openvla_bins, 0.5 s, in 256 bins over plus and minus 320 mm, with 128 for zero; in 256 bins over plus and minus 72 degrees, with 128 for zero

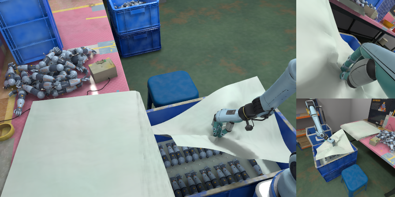R 333 169 1301, -11 74 66, -89 -37 28, 0, tips 19 49 146, 25 64 150, 3 56 149, -14 56 142, -33 60 130. Camera 1654, -8 -73 -68

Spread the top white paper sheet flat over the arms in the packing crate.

131 159 157 128 128 128 0 128 128 128 128 128 128 128 128 128 128 128 128 128 128 128
